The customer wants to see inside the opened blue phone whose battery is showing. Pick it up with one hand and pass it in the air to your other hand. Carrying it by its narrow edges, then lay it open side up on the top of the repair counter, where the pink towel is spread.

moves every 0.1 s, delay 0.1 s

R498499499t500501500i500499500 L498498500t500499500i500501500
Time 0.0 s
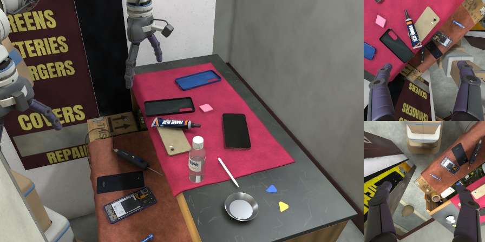C539 R427600353500600500546500589126t500426646i500574647e396515310 L476601427500600500454500411126t500575646i500426647e450510471

R498499500501501500500t500512500i500488500 L497498499500499500500t500488500i500512500
R498499501501503500500 L496497497500497501500
R498499503502506501500t500510499i500490499 L494496495500494503500t500490500i500511500
R498499505504510502500t500507499i500490499 L492494493500490505500t500493500i500511500
R498499507505513502500t500506500i500496500 L489493491499487507500t500494500i500504500
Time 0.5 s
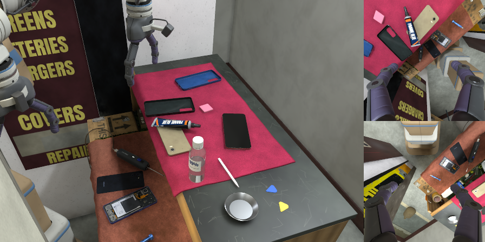C539 R427600354499600502552499586105t500439646i500560647e397516309 L474600426497600500460499408106t500562646i500439647e450509470

R497499508506515502500t500506500i500495500 L487492489499485508500t500495500i500504500
R497500509507516502500t500498501i500493501 L486491488498484508500t500499500i500501500
R498501509507517502500t500506502i500480500 L486491488498483509500t500499501i500512501
R499502510507518502500t500501500i500499500 L486491487498483509500t500499500i500503500
R499503511507517502500t500510500i500491500 L487492487498483509500t500498500i500503500
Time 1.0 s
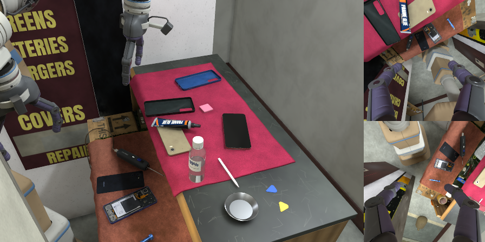C539 R427600360497599514575492566083t500445647i500545647e399520305 L468596420482598494489492401091t500556647i500449648e451509469

R500504512507516502500t500499499i500509500 L487492487497484509500t500487499i500515499
R501506513507517502500 L486491486497484509500t500500499i500499499
R502508514507518501500 L486491485498484510500t500502499i500494499
R503510514507517501500i500504499 L486492485499484510500
R505512514507517502500 L487493485499484510500i500495500
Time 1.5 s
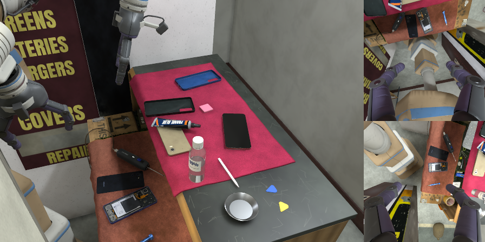C539 R428604367500596527592489538090t500446646i500552647e401529301 L462592412469594483521490403087t500553646i500450647e452512471

R506514516508517502500 L487493485499484510500
R507515516508516502500e505519501 L487492486498484510500
R508516517507516503500 L487492486498484510500
R509518517508517503500 L487492487498484510500e504516510
R510519517509517502500 L487492487498483510500
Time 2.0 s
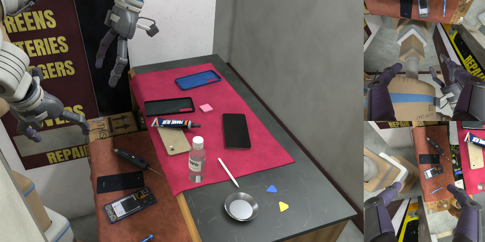C539 R433613376505592539599491507092t500446646i500554647e404539301 L455588404460587470550494414091t500554646i500447647e453516474

R510518515509516501500 L488493487498485509500
R510517514509516501500 L490494489498487508500
R510516513509515501500e500535500 L492495492498490506500
R510515512510516500500e497546498 L494496494498493504500
R510513511510516499500e494549499 L495497496499496502500
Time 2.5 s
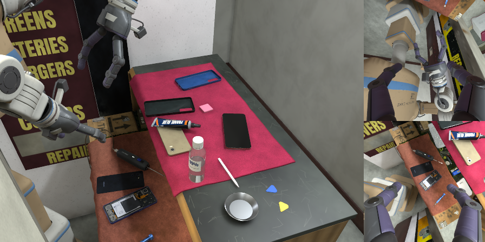C539 R440623385516585550597496476092t500446646i500554646e405555301 L451586398457580458570500428090t500554646i500447647e454523480

R509510509509516498500e491546500
R507508507509516497500e488544500
R506506506509516497500e486541499
R506504505509516496500e485536499
R506503504509516495500e483535500
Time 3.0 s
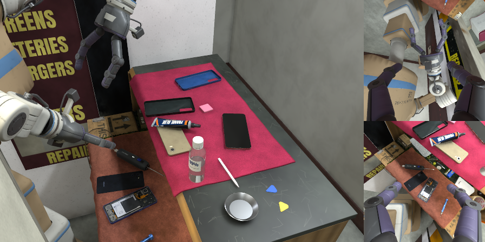C539 R445628390534575557586500448092t500446646i500554646e400579301 L450585398457579456571500430090t500554646i500447647e453524481

R504501503508516494500e481534501
R503499503507517493500e479535503
R503498502507516492500e478532505
R503497501506516492500e478530505
R502497500505515493500e481524505
